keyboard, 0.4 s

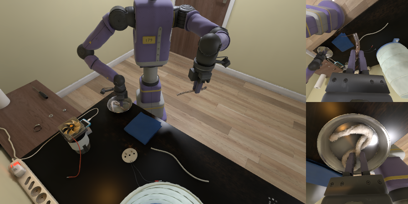R -171 720 682, -4 100 3, -17 -3 98, 15. L 180 402 466, 0 100 0, 24 0 -97, 8. Camera 758, 2 72 70, 100 -3 0

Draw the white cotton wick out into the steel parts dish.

R> a4 r3 w2 L> x8
